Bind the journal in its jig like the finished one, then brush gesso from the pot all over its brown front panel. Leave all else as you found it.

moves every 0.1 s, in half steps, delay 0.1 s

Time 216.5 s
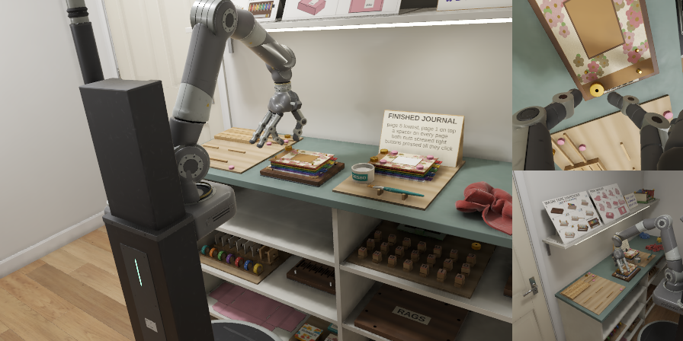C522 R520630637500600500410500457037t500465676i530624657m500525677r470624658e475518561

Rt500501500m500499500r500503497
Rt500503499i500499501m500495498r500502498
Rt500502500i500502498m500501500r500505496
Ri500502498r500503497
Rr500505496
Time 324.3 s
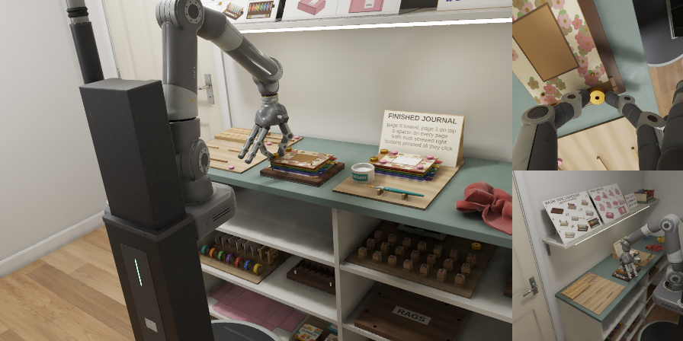C522 R507637621500600500410500457020t500477676i530617664m500520678r470617664e454512559

hold
R498500499500542500500
R498500499500584500500
R500500500500596500500
R500500500500598500500
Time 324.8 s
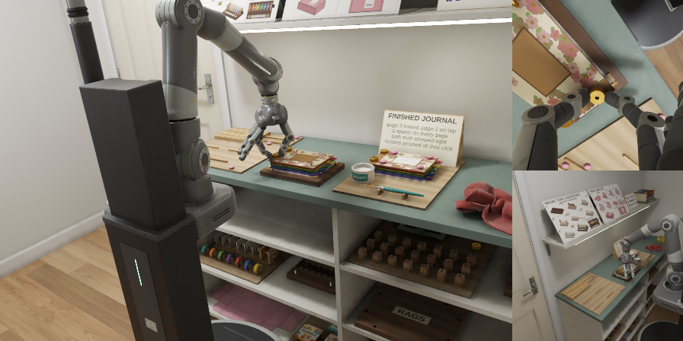C522 R507637621500600500400500497020t500477676i530618662m500520678r470618662e454512559

R500500500500598500500
R500500500502598501500
R500500500502598501500
R500498500500596500500
R500500500500596500500
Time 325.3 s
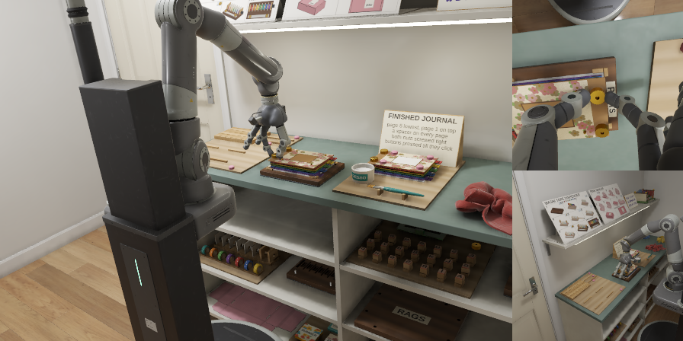C522 R507637621500600500439500580020t500477676i530618662m500520678r470618662e453512559

R500500500500598500500e491500507
R500498500500598500500
R499500502500598500500
R500500500502598501500
R500500500500598500500
